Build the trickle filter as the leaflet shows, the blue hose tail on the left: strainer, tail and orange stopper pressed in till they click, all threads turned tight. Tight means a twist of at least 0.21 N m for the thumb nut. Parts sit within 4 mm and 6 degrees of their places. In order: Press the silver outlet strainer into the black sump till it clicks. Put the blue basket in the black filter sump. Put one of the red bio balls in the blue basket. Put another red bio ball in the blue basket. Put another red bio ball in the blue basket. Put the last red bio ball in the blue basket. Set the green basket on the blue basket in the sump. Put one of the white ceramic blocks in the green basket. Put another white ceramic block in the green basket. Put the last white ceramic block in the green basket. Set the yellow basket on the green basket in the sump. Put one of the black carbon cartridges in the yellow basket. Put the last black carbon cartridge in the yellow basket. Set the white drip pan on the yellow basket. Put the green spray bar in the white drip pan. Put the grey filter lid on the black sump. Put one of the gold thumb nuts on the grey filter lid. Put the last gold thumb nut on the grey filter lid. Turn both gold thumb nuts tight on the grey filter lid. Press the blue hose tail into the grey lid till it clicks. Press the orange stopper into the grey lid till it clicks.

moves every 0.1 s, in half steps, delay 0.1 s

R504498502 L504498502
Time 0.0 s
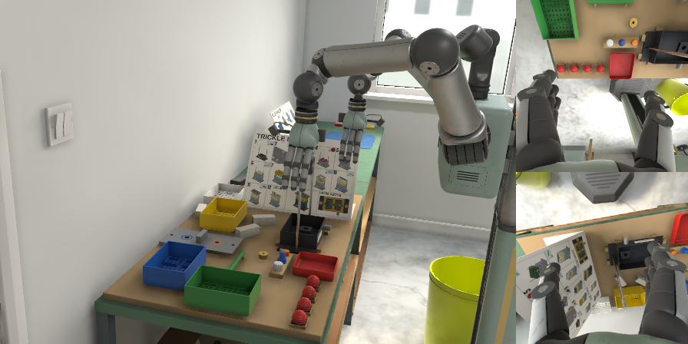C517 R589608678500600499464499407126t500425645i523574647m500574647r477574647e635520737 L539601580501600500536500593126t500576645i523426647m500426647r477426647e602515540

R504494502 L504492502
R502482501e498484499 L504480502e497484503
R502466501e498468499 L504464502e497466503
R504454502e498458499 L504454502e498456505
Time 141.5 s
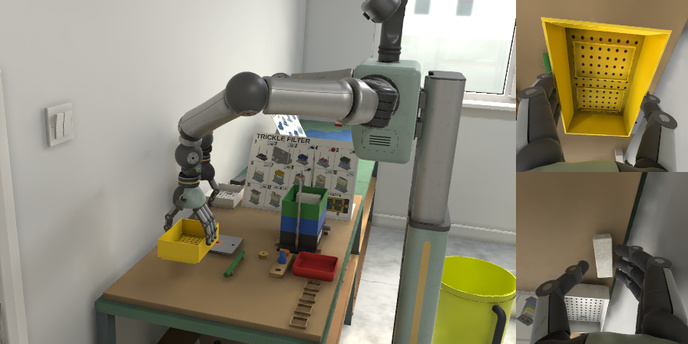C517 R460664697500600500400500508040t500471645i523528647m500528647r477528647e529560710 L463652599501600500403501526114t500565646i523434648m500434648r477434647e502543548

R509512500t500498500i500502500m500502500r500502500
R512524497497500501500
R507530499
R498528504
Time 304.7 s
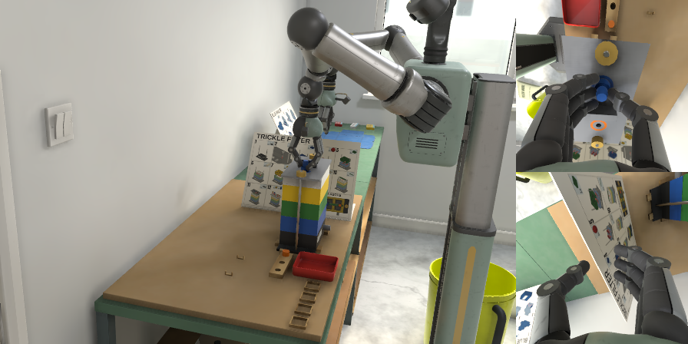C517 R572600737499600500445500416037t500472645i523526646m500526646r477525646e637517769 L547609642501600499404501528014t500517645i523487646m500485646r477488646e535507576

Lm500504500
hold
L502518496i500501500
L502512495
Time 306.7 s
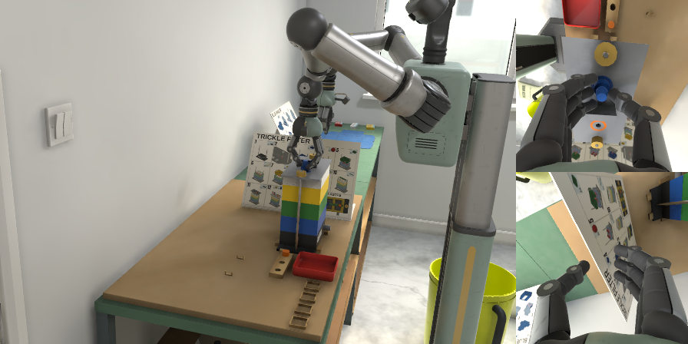C517 R571600737499600500445500416037t500472645i523526646m500526646r477525646e637517769 L547608642501600498404501528027t500522645i523482646m500477647r477482646e536507575

Li500496500m500501500
Li500498500
L502496496
L503482497
L501468492e513480486
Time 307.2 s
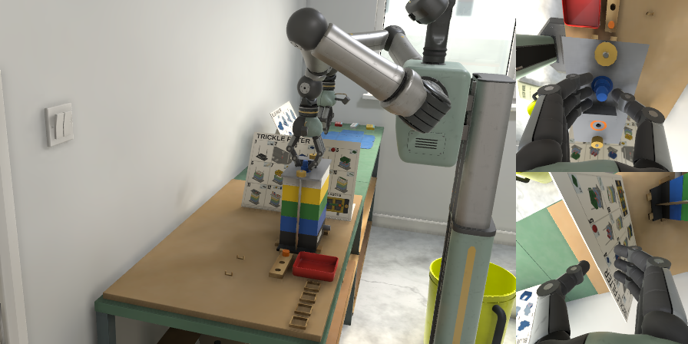C517 R571600737499600500445500416037t500472645i523526646m500526646r477525646e637517769 L547608642501600498404501528028t500524645i523479646m500478647r477478646e536507575

L495464467500490500500e515480461
L485468439500478500500e512490433
L477482418502470501500e511504415
L473494407500466500500e512512407
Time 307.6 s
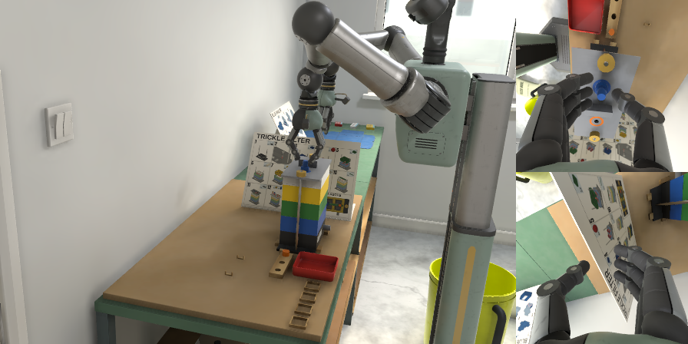C517 R571600738499600500445499416037t500472645i523526646m500526646r477525646e637517769 L546601636501600498402501520028t500524645i523478646m500478647r477478646e539503566

L472500405500464500500e517518407
L473502407500464500500e519522410
L478510416499464502500e517526422
L481520428499464502500e514530438
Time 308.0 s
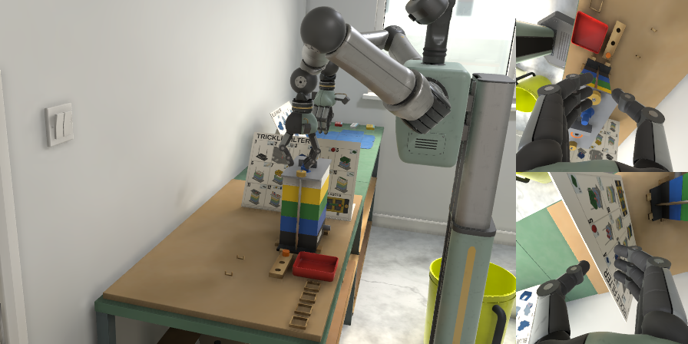C517 R571600737499600500445500416037t500472645i523526646m500526646r477525646e637518769 L539601616501600500400501494028t500524645i523478646m500478647r477478646e543507545

L484534443498464499500e506532457
L486548457498464499500
L491564476499464502500
L497576492499464502500
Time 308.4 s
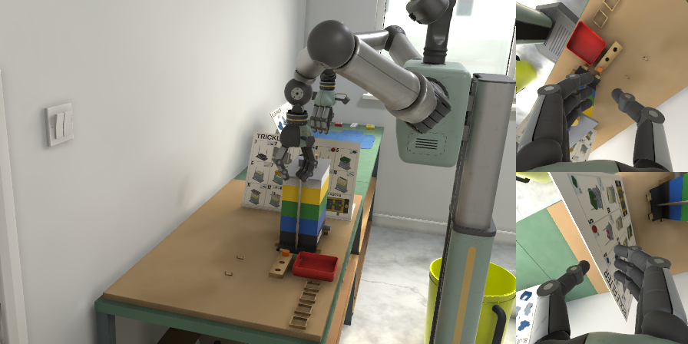C517 R571600737499600500445500416037t500472645i523526646m500526646r477525646e637518769 L535608603501600499406501467028t500524645i523478646m500478647r477478646e544514534

L502588505499464502500
L503596514501464503500e463546534
L503598519501464503500e463548540
L500592520501464503500e465552541
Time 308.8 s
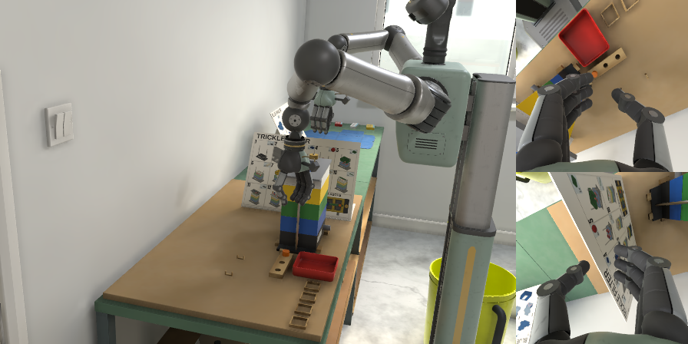C517 R571600737499600500445500416037t500472645i523526646m500526646r477525646e637518769 L535630604500600499420500440028t500524645i523478646m500478647r477478646e535527540

L497590523502464501500e467560540
L493588525502466501500e471578531
L491586526502468501500e476580535
L490584524501472503500
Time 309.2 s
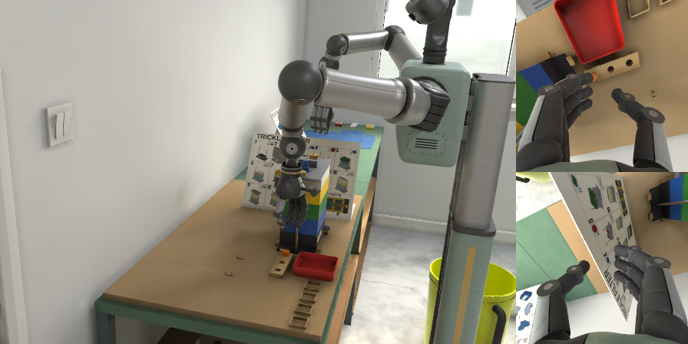C517 R571600737499600500445500416037t500472645i523526646m500526646r477525646e637518769 L534648609501600499436500423028t500524645i523478646m500478647r477478646e530538546

L494568515501484503500
L499546502
L501520498
hold
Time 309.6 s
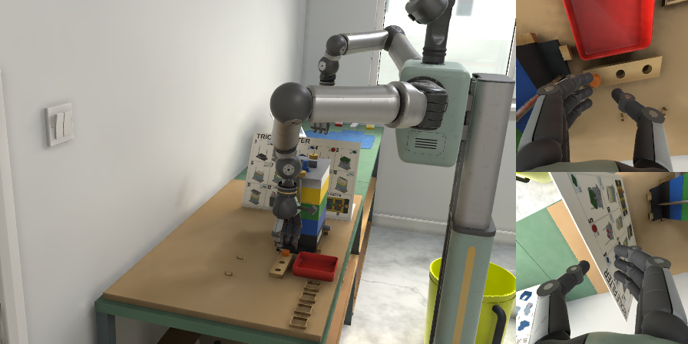C517 R571600737499600500445500416037t500472645i523526646m500526646r477525646e637518769 L532663613500600499447500415028t500524645i523478646m500478647r477478646e527550552

hold
hold
L505512502501498498500t500502500i500497500m500497500r500497500
L510526507t500504500i500496500m500496500r500496500
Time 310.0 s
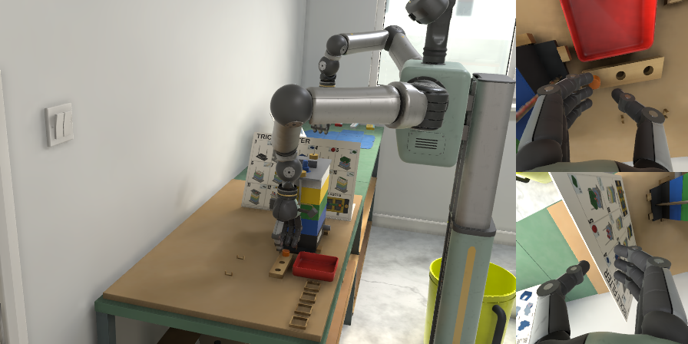C517 R571600737499600500445500416037t500472645i523526646m500526646r477525646e637518769 L532663613500600500447500415028t500524645i523478646m500478647r477478646e527550552

L509532508503498499500i500496500
L507530509
L507518505
hold
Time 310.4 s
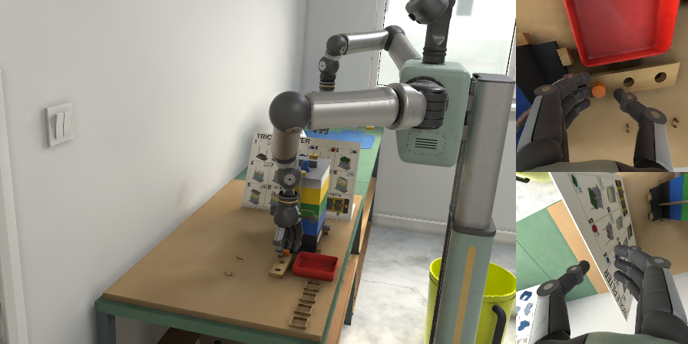C517 R571600737499600500445500416037t500472645i523526646m500526646r477525646e637517769 L533670615501600501448501414035t500527645i523475646m500475647r477475647e527554554

hold
hold
Lt500499500i500501500m500502500r500502500
Lt500496500i500505500m500505500r500505500
Lt500492500
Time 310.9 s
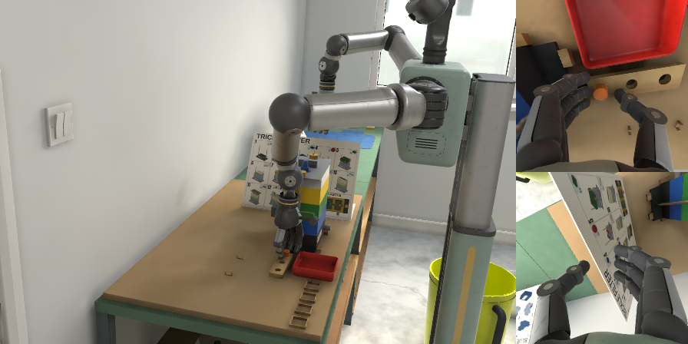C517 R571600737499600500445500416037t500472645i523526646m500526646r477525646e637518769 L534670615501600501448501414035t500528645i523474646m500475647r477475647e527555554

Lt500496500i500505500m500505500r500505500
Lt500496500i500505500m500505500r500505500
Lt500496500i500505500m500505500r500505500
hold
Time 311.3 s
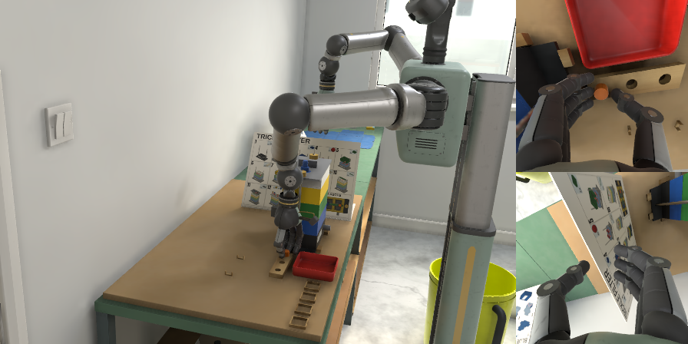C517 R571600737499600500445500416037t500472645i523526646m500526646r477525646e637518769 L534670615501600501448501414024t500522645i523480646m500481647r477481647e527555554

Lt500498499i500501499m500502499r500501499
Lt500489496i500505498m500506498r500505498
L501500498t500485493i500507497m500509496r500507497
L501498498t500482492i500509497m500511496r500509497
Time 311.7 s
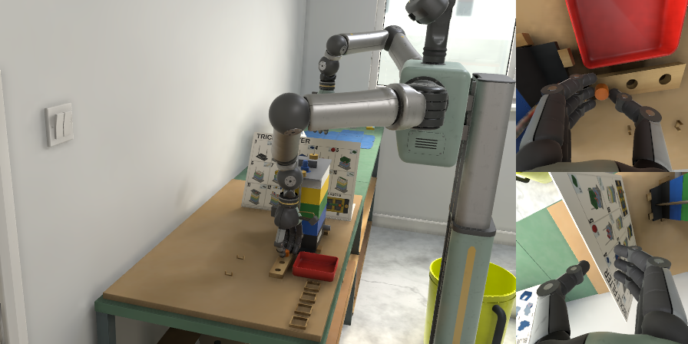C517 R571600737499600500445500416037t500472645i523526646m500526646r477525646e637517769 L534670615501600501448501414017t500516643i523486645m500482647r477486645e527555554

L502484496m500513495
L501468494t500487495i500505499m500518495r500506499
L498454488500504500500t500491497m500519494r500503500e503466488
L498438484500510500500t500494499i500500501m500516496r500501501
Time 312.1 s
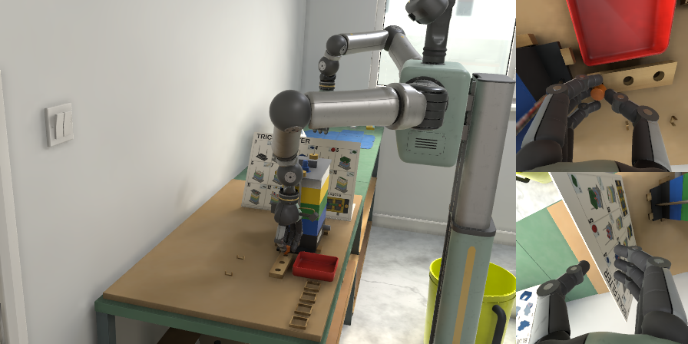C517 R571600737499600500445500416037t500472645i523526646m500526646r477525646e637518769 L534664614501600501447501415015t500512641i523493643m500479648r477494643e527551552

L500418485500518500500t500497500i500498501m500515496r500498501
L503402488500524500500t500499501i500496502m500512497r500496502
L504396491498528499500t500500501i500496502m500510497r500495502e515432480
L504394491498530499500t500501501i500496502m500509497r500495502e519432478
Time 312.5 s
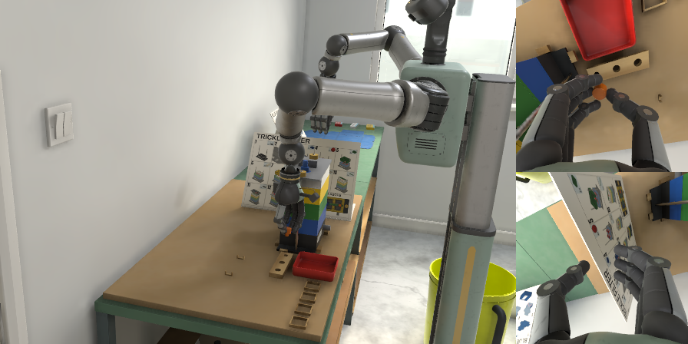C517 R571600737499600500445500416037t500472645i523526646m500526646r477525646e637518769 L534645611501600501434501425017t500515644i523490645m500481648r477491645e530538546

L504394491500530500500t500501500i500496501m500508497r500496501e524434475
L505396489500530500500t500501500m500506498e527440473
L505394489500530500500i500497501e530442476
L506394492498530499500m500504499r500498501e530440480
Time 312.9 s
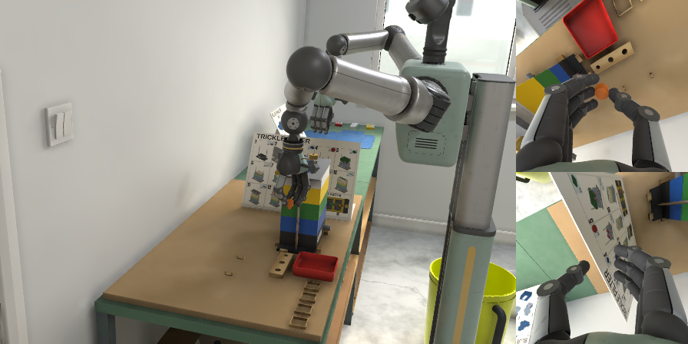C517 R571600737499600500445500416037t500472645i523526646m500526646r477525646e637518769 L534622609500600501418501442018t500519645i523486646m500483647r477487646e537524539

L509400504498532499500e532426501
L513408521500534500500t500499499m500503499e528428516
L518424543500534500500i500499500r500499500e513442536
L525440563498536499500e499452558
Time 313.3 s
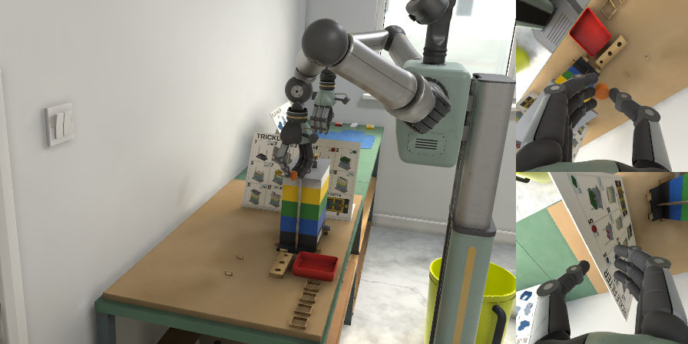C517 R571600737499600500445500416037t500472645i523526646m500526646r477525646e637518769 L536604611500600501408500461019t500519645i523485646m500483647r477486647e542513539

L530460581498534499500t500499500e489462580
L532476592500532500500t500498500e488470593
L534486598500530500500t500496499i500501500m500504499r500501500e487476599
L534488598500528500500t500495498r500502499e491482601
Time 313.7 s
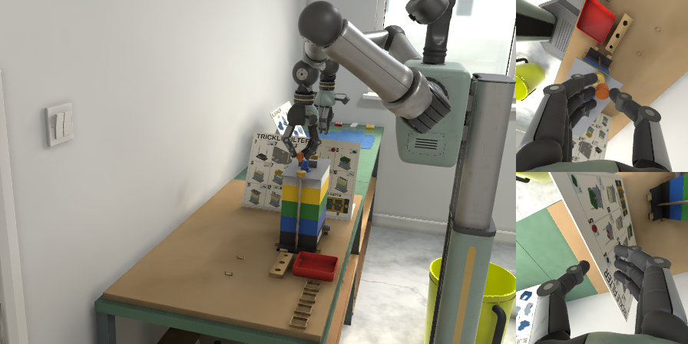C517 R571600737499600500445500416037t500472645i523526646m500526646r477525646e637518769 L542596630500600500401500485019t500519645i523485646m500483647r477485647e541503556

L534488598502528501500t500496499e498484600
L534488598502530501500t500497499r500501500e505486598
L535492596502530501500t500499500r500499500e510492598
L532504592500530500500m500504499e512498597
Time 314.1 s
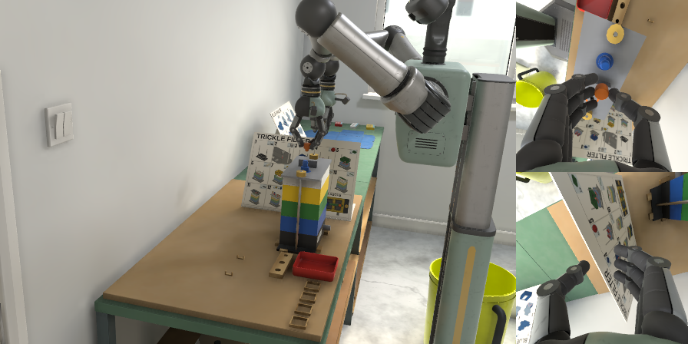C517 R571600737499600500445500416037t500472645i523526646m500526646r477525646e637517769 L549594652500600499400500507018t500518645i523486646m500483647r477487646e541499578

L525530572500528500500i500499500
L520554550502524501500t500499500m500503499
L509554524503516499500
L502540505
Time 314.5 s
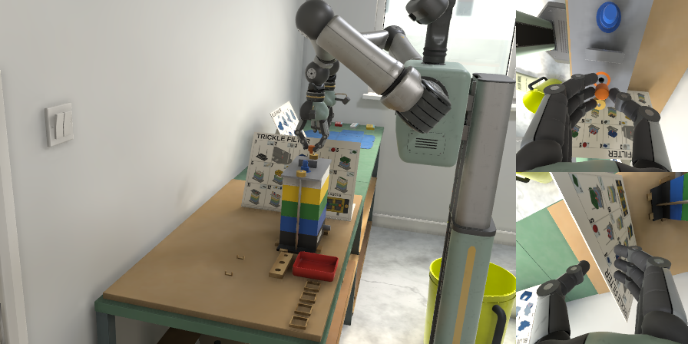C517 R571600738499600500445500416037t500472645i523526646m500526646r477525646e637517769 L555602667500600499404500527019t500519645i523485646m500483647r477486646e542502597

L500520496502502501500
hold
hold
hold
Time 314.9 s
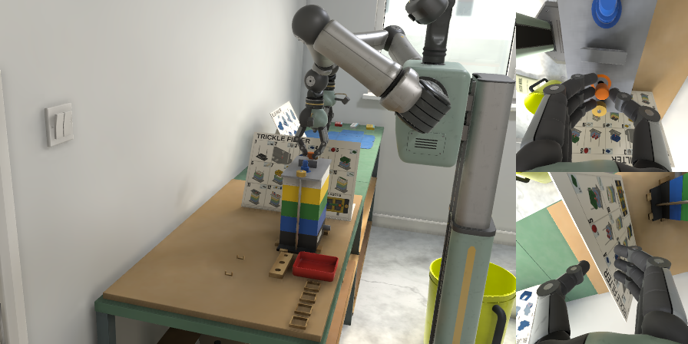C517 R571600737499600500445500416037t500472645i523526646m500526646r477525646e637517769 L554606667500600500404500528019t500519645i523485646m500483647r477486646e541505599

L505508498500498504500
L508516497500498509500
L506520496
L503520497
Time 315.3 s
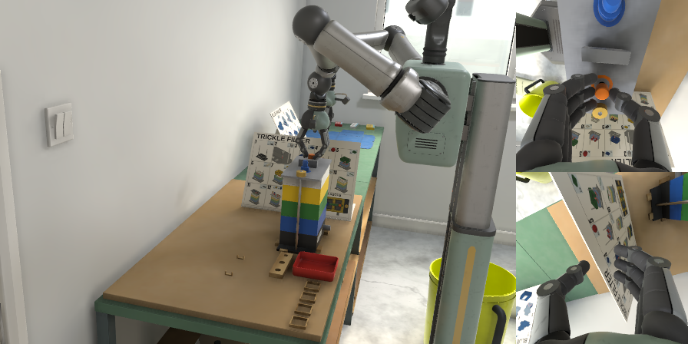C517 R571600737499600500445500416037t500472645i523526646m500526646r477525646e637517769 L555609667496600500404496528019t500519645i523485646m500483647r477486646e541506601

L502514496
hold
Lm500502500
hold
Lt500499499m500501500
Lt500499500
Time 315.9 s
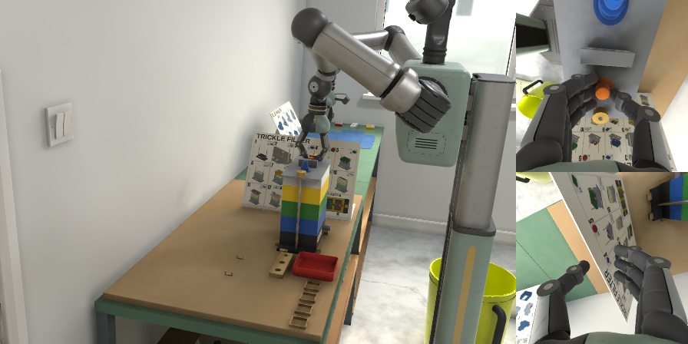C517 R571600737499600500445500416037t500472645i523526646m500526646r477525646e637517769 L555611667496600500404496528018t500519645i523485646m500483647r477486646e540507601

Lt500501500m500500499
Li500499500m500499500r500499500
Lt500501500i500498500r500498500
Lt500501500m500498500
Lt500504500i500496500m500496500r500496500
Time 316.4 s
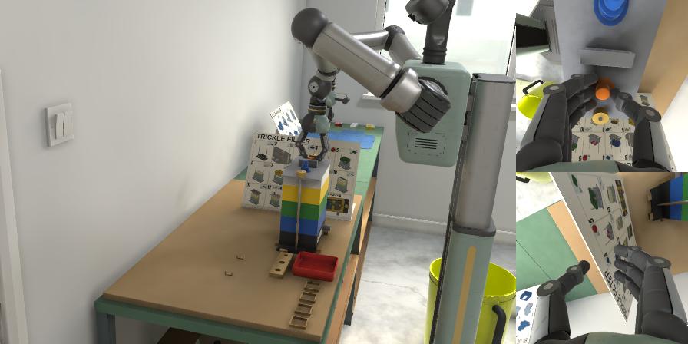C517 R571600737499600500445500416037t500472645i523526646m500526646r477525646e637517769 L555611667496600500404496528020t500521645i523484646m500482647r477485646e540507601

Lt500504500i500495500m500495500r500494500
Li500495500
Lt500501500r500496501
L501496498
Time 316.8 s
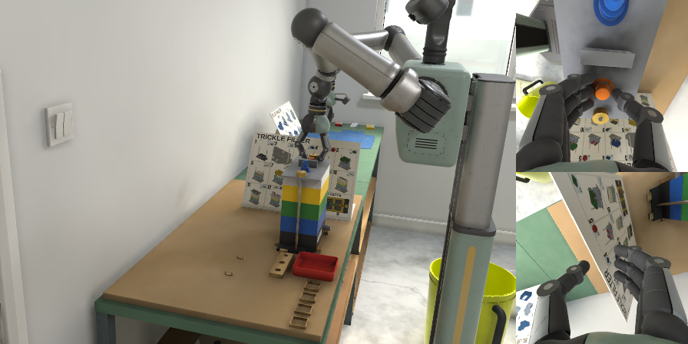C517 R571600737499600500445500416037t500472645i523526646m500526646r477525646e637517769 L555611667496600500404496528028t500524645i523479646m500478647r477479646e540507601

L501488498
L501478498501500498500r500499500
L499476497500500496500
L497478497499500493500
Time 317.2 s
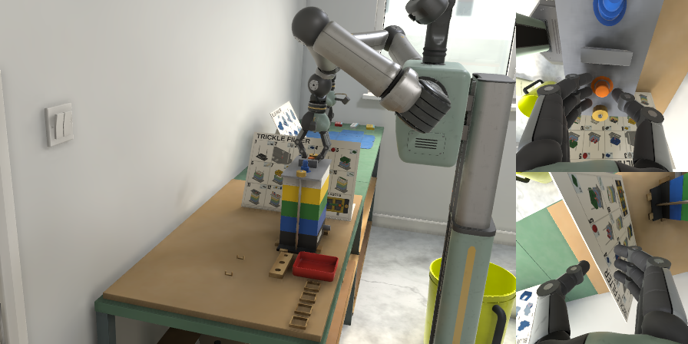C517 R571600737499600500445500416037t500472645i523526646m500526646r477525646e637517769 L555608667497600500404497528029t500524645i523478646m500478647r477478647e541505600

hold
L501496498501500498500
L501498498
hold
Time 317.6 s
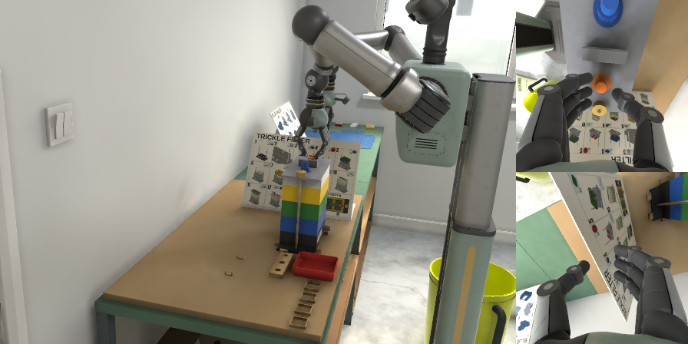C517 R571600737499600500445500416037t500472645i523526646m500526646r477525646e637517769 L554606667500600500404500528029t500524645i523478646m500478647r477477647e540505599

L502498496t500497500i500501500m500502500r500502500
Lt500494500i500505500m500505500r500505500
hold
Lt500494500i500505500m500505500r500505500
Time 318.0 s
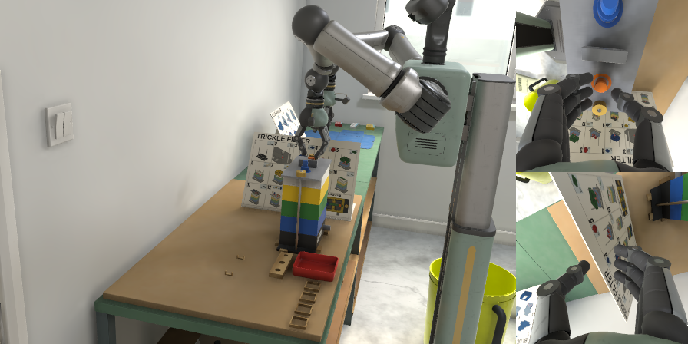C517 R571600737499600500445500416037t500472645i523526646m500526646r477525646e637517769 L554606667500600500404500528026t500522645i523479646m500479647r477479647e540505599

Lt500494500i500505500m500506500r500505500
Lt500494500i500505500r500505500
Lt500494500i500505500m500506500r500505500
Li500505500m500505500r500505500
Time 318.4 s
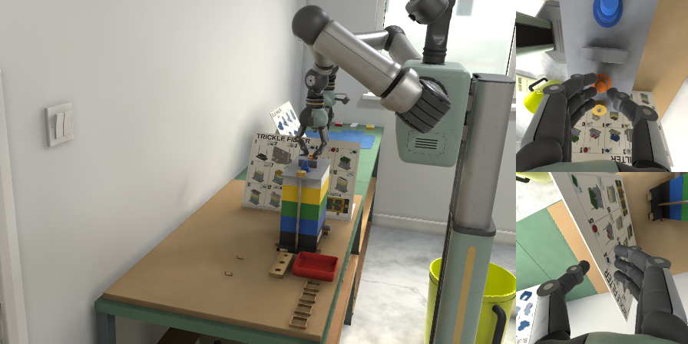C517 R571600737499600500445500416037t500472645i523526646m500526646r477525646e637517769 L554606667500600500404500528013t500516645i523485647m500485647r477485647e540505599

Lt500495498i500502499m500503499r500502499
Lt500488495i500506498m500506498r500506498
Lt500499500i500501500m500501500r500502500
L501506498t500502501i500501501
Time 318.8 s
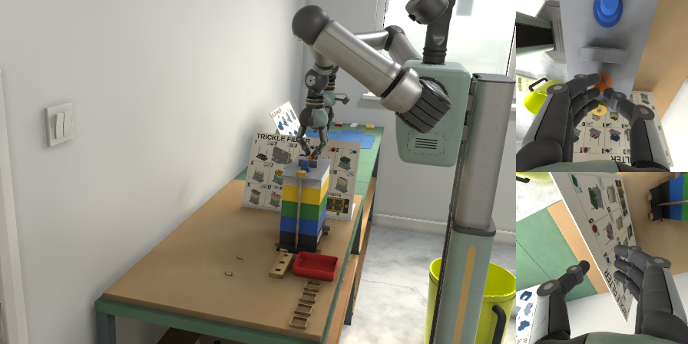C517 R571600737499600500445500416037t500472645i523526646m500526646r477525646e637517769 L554606667500600500404500528002t500510644i523489646m500490646r477489646e540505599

L502512496r500499501e501502507
L502514496
L500518496
L499522497m500498501
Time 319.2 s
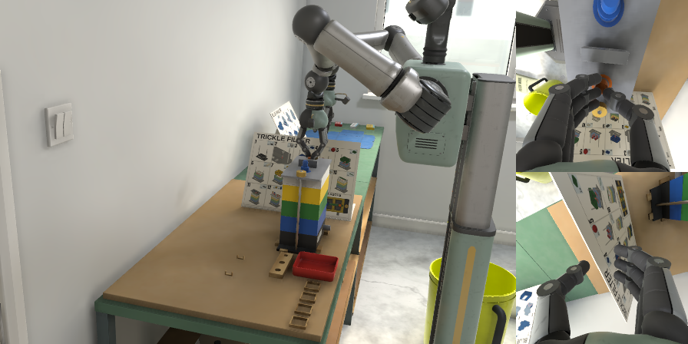C517 R571600737499600500445500416037t500472645i523526646m500526646r477525646e637517769 L555607667500600500404500528001t500511645i523490647m500492645r477490647e541505599

L497526497m500496503
hold
Lm500495505
Lt500502501
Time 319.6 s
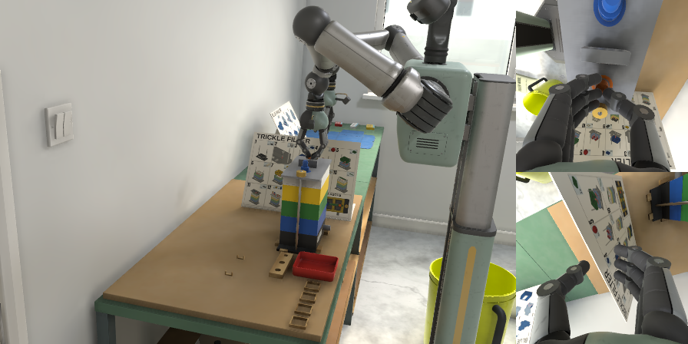C517 R572600737499600500445500416037t500472645i523526646m500526646r477525646e637517769 L555608667500600500404500528000t500511644i523490647m500493643r477490647e540506599

Lm500494506
L497522497m500493506
L497514497m500492506
L497506497t500502501m500491506
L497492497m500491506
L500480496t500501500m500491506
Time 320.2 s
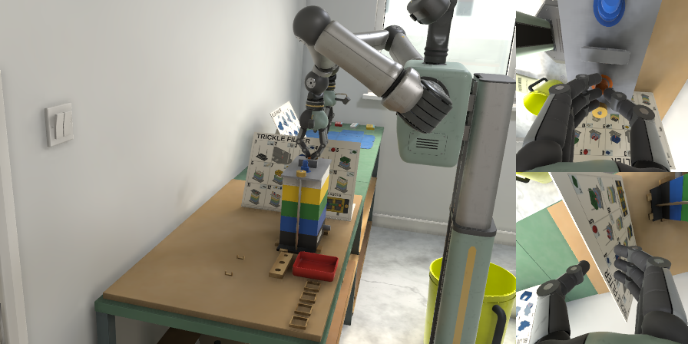C517 R571600737499600500445500416037t500472645i523526646m500526646r477525646e637517769 L554607667500600500404501528003t500512645i523490647m500491646r477490647e541505599

L504474495t500499500
L506474496t500499500m500501499
L503484497m500505496
Lm500506496
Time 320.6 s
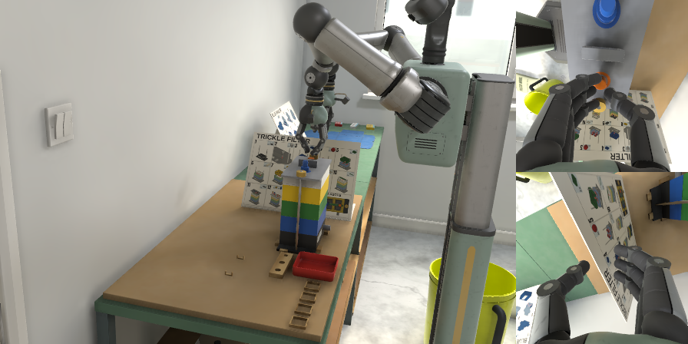C517 R571600737499600500445500416037t500472645i523526646m500526646r477525646e637517769 L554603667500600500404500528010t500512645i523490647m500484651r477490647e541503598

L499498497
hold
hold
hold
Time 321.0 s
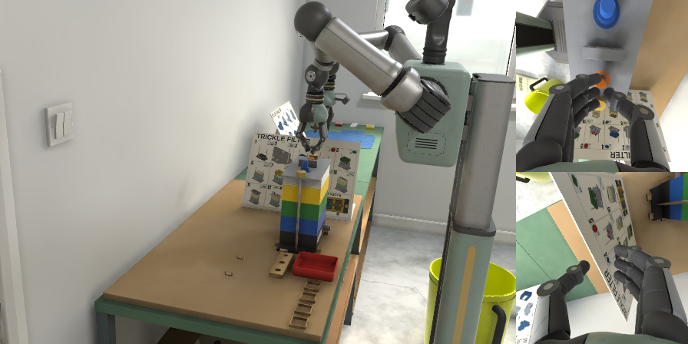C517 R571600737499600500445500416037t500472645i523526646m500526646r477525646e637517769 L554602667500600500404500528004t500512645i523490647m500489647r477490647e542503598

hold
L504500495
hold
hold
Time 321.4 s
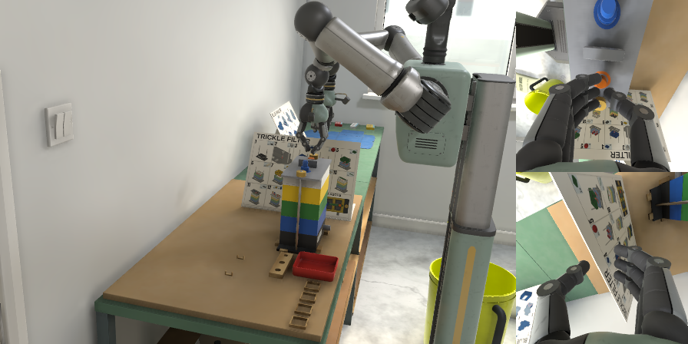C517 R571600737499600500445500416037t500472645i523526646m500526646r477525646e637517769 L554602666500600500404500528004t500512645i523490647m500490647r477490647e542503598

hold
L500482496t500503500i500497500m500497500r500497500
L498468490t500507500i500493500m500494500r500493500
L490460463t500510500i500490500m500491500r500490500
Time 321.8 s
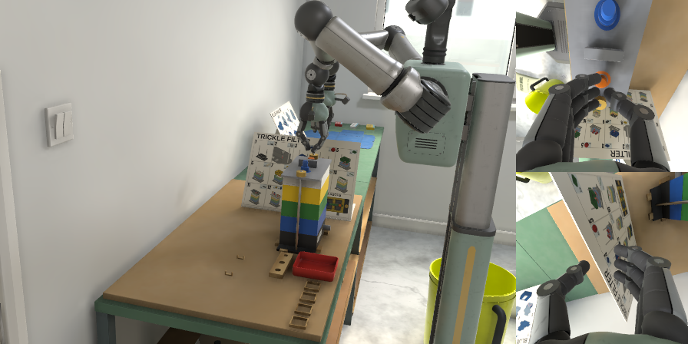C517 R571600738499600500445500416037t500472645i523526646m500526646r477525646e637517769 L554599666500600500404500528008t500513645i523488647m500488647r477488647e542501596

L484462432t500512500i500488500m500489500r500488500
L475474406t500512500i500488500m500488500r500488500e498484410
L471488396t500513500i500488500m500488500r500488500e499492403
L471494396e499500403
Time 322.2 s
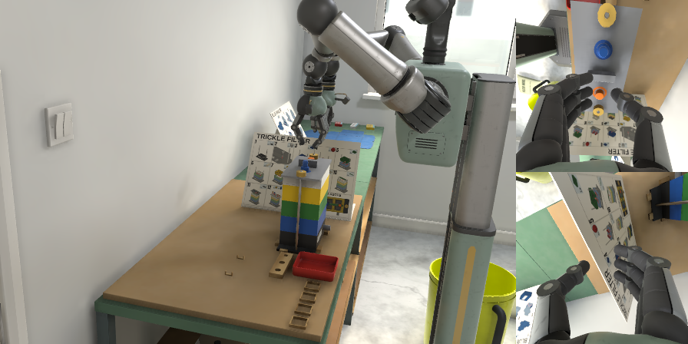C517 R571600737499600500445500416037t500472645i523526646m500526646r477525646e637517769 L549594648500600500404500528034t500526645i523475647m500475647r477475647e542498577

L472496398498500499500e504506406
L472496398e510508402
L471496396e515512400
L471494396
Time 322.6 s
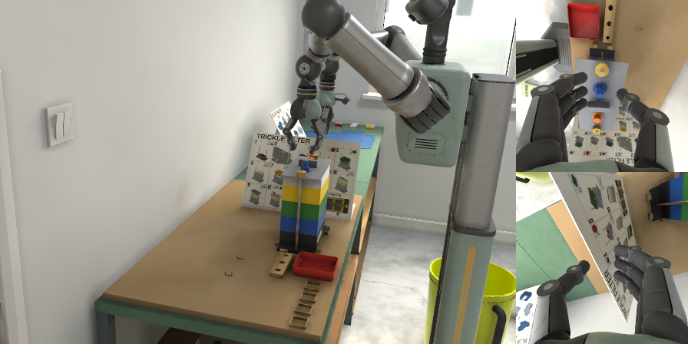C517 R571600737499600500445499416037t500472645i523526646m500526646r477525646e637518769 L543593629500600500404500528044t500532645i523470647m500470647r477470647e543499560

L471494396
L472496398e535510415
L474496406e543502427
L480496430e533504449
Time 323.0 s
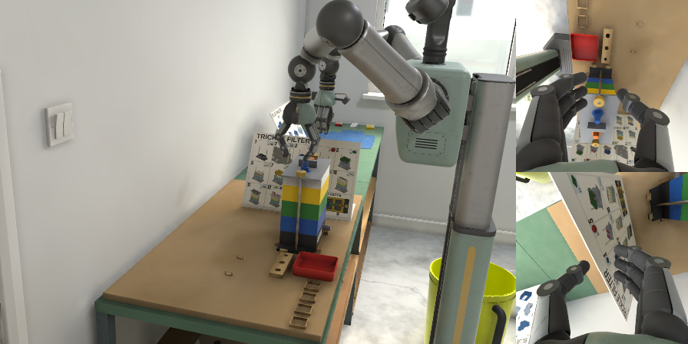C517 R571600737499600500445500416037t500472645i523526646m500526646r477525646e637518769 L537592607501600500404501528045t500532645i523470647m500470647r477470647e549503538

L490496454
L494498478
hold
hold
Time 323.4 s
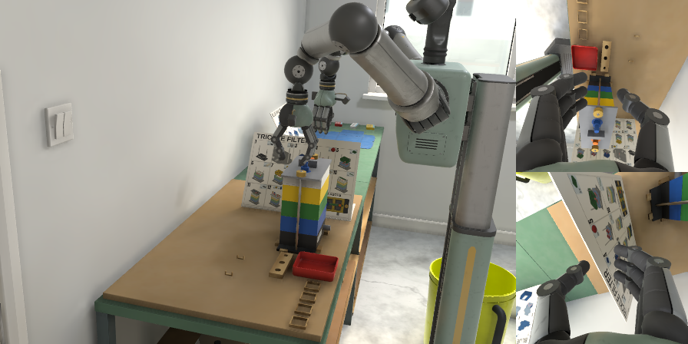C517 R571600737499600500445500416037t500472645i523526646m500526646r477525646e637518769 L534592599500600500404501528045t500532645i523470647m500470647r477470647e554504529

hold
hold
hold
L503498499
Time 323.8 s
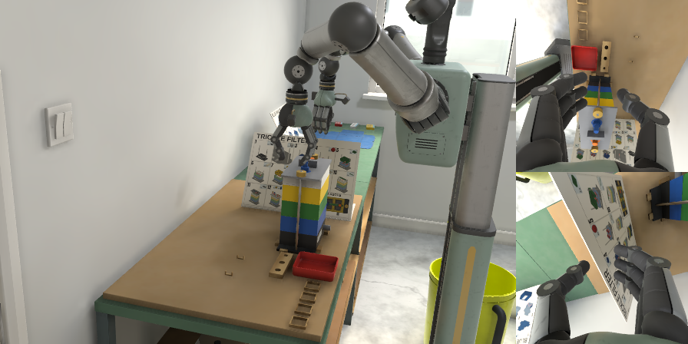C517 R571600737499600500445500416037t500472645i523526646m500526646r477525646e637518769 L534592599500600499404501528045t500532645i523470647m500470647r477470647e554504530

hold
hold
hold
hold
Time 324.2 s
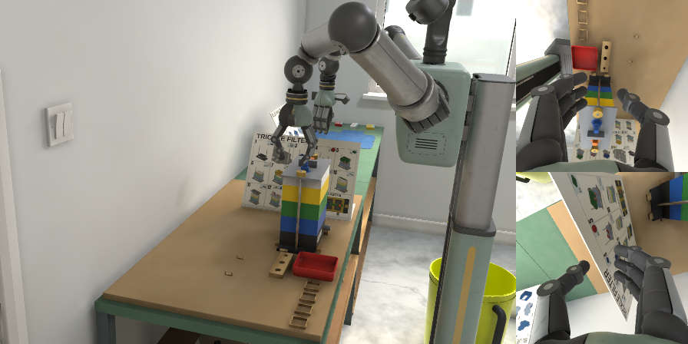C517 R571600737499600500445500416037t500472645i523526646m500526646r477525646e637518769 L534592599500600499404501528045t500532645i523470647m500470647r477470647e554504530

hold
hold
hold
hold
